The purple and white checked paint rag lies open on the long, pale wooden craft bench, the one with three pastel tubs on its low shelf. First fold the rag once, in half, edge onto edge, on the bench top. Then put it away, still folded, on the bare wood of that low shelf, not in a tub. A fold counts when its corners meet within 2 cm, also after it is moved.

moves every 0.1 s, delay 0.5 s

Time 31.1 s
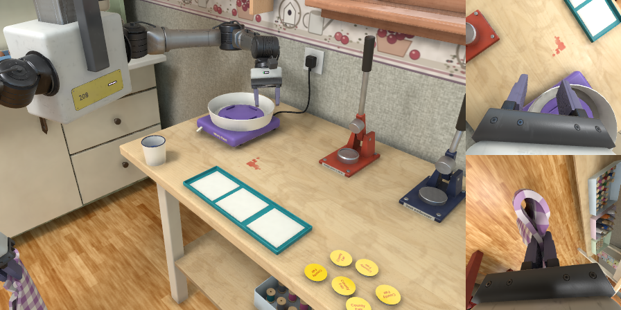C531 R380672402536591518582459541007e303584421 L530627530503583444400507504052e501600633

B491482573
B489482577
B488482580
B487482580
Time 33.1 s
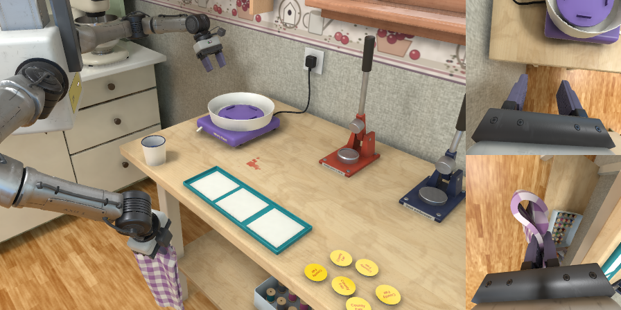C531 R458672423516591538535459584007e385584387 L488627617539583460422507438052e400600677

hold
R500502500 L500502500
R500507500e500507500 L500507500e500507500
R500513500e500514500 L500514500e500514500
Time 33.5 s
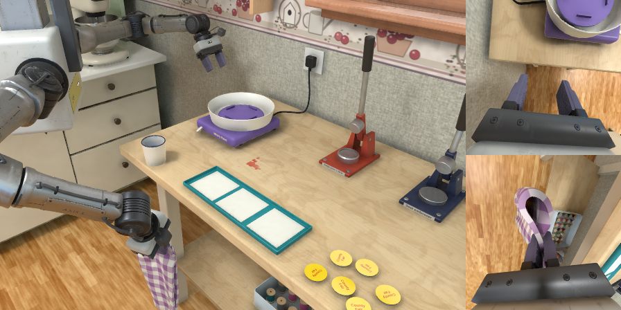C531 R458672423516591538535459584007e385584387 L488627617539583460422507438052e400600677

R499519500e500519500 L500519500e500519500
R500523500e502521500 L500523500e500521500
R500526500e503523500 L500526500e500523500
R500522500e501521500 L500522500e500521500
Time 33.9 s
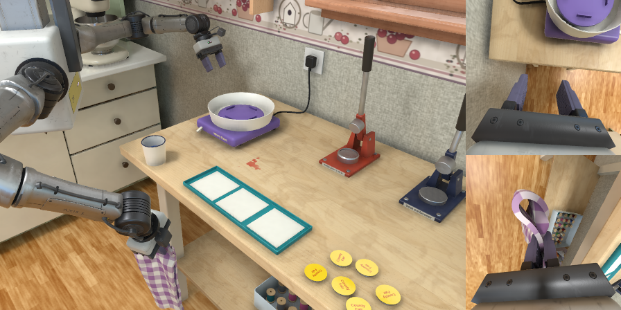C531 R458674423516591538535459584007e386585387 L488628617539583460422507438052e400601677

R500519500e500519500 L500519500e500519500
R500518500e500518500 L500518500e500518500
R500519500e500519500 L500519500e500519500
R500518499e499519500 L500518500e500519500
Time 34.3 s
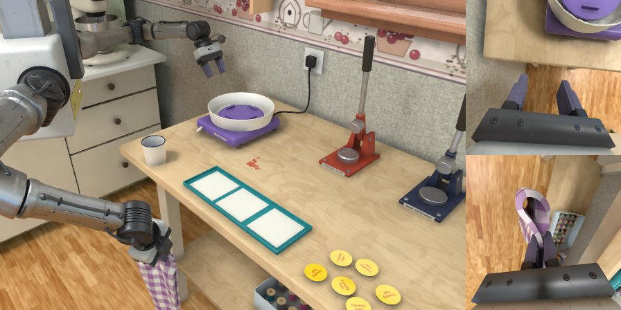C531 R458682423516591538535459584007e386594387 L488636617539583460422507438052e400610677

R500518499e499519500 L500518500e500519500
R500519500e500519500 L500519500e500519500
R500519500e500519500 L500519500e500519500
R500518500e500519500 L500518500e500519500
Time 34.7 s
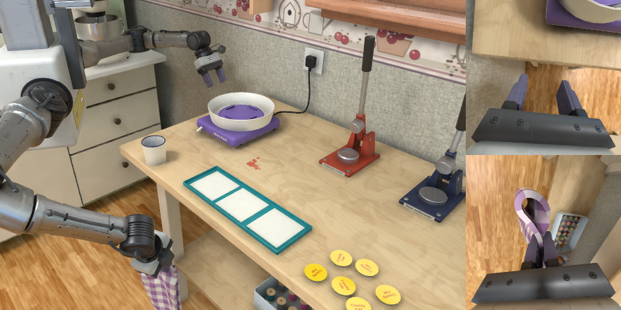C531 R458690423516591538535459584007e386602387 L488645617539583460422507438052e400618677

R500517500e500518500 L500517500e500518500
R500516500e500517500 L500517500e500517500
R501517500e500517500 L500517500e500517500
R501518500e500518500 L500518500e500518500
